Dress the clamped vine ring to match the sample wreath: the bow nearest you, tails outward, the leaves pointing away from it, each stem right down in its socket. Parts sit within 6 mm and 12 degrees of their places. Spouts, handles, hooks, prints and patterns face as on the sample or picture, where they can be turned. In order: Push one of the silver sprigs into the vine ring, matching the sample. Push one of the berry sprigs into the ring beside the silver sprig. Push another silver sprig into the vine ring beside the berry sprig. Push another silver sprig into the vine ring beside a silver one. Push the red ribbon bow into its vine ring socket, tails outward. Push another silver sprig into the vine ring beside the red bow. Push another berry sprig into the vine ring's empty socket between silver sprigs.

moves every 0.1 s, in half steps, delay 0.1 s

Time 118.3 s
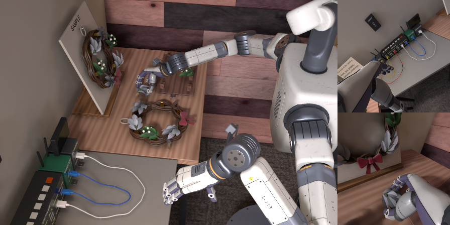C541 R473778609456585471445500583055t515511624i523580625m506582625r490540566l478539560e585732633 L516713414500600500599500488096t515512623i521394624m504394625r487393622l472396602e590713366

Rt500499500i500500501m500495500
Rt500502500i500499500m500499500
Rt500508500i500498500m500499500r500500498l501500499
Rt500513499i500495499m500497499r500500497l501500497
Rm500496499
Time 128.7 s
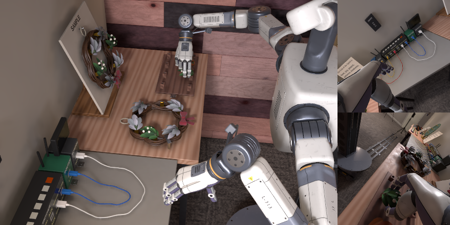C541 R523772636503600500488500401049t515515624i524579626m506579625r490540563l479539557e598709643 L516713414500600500599500488096t515512623i521394624m504394625r487393622l472396602e590713366

Rt500511499m500493499
R500488500t500511499m500494499r500500497l500500498
R500466500l500500498
R489446481500498500500r500500497l500500498
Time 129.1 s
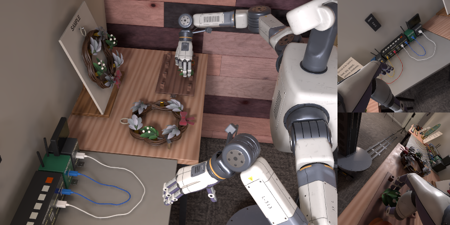C541 R523771635503600500488500401047t515516624i524577625m506577625r491540560l479540554e598709643 L516713414500600500599500488096t515512623i521394624m504394625r487393622l472396602e590713366

R468442447502494501500
R445452411502488501500
R432470390502486501500r499501499l500501499
R425482382499484502500e422518476
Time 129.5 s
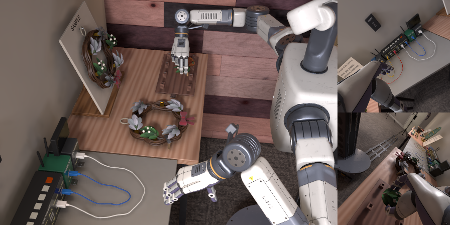C541 R517762625503600501493501400046t515517624i524577625m506577625r491540558l479540552e595709643 L516713414500600500599500488096t515512623i521394624m504394625r487393622l472396602e590713366

R426488378499484502500t501512499i499493500m500494499
R426490378499484502500r500501499l500501499
R426494378500484503500
R430500386500484503500
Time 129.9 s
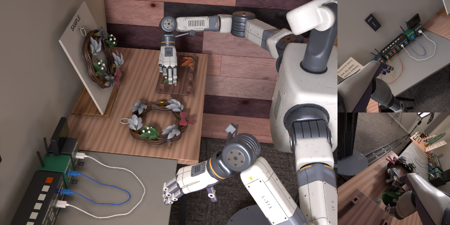C541 R503759603502600501503501400045t515517625i524576626m506577625r490541557l478541551e580712638 L516713414500600500599500488096t515512623i521394624m504394625r487393622l472396602e590713366

R437504399500486503500t501512498i500494499r500502499
R452510419499490502500e437510458
R466518443499494502500e458506469
R480518467
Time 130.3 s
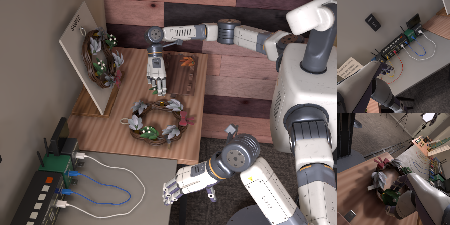C541 R492760585501600501512501401044t515518625i524576626m507576625r490543556l478542551e564716628 L516713414500600500599500488096t515512623i521394624m504394625r487393622l472396602e590713366

R491512485
hold
R500500500
hold
hold
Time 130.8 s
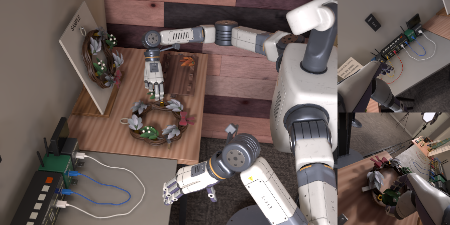C541 R490762582500600501512501401044t515518625i524576626m507576625r490543556l478542551e561717626 L516713414500600500599500488096t515512623i521394624m504394625r487393622l472396602e590713366

hold
R500502500500498500500t501521495i499489498m499489497r500499501l500500501
R500508500t503534490i498482496m499483495
R501512498500496500500t504539486i498479495m499480494
R501514498t504540485i498477494m499478493r499501500
R501512498501498498500t504540485
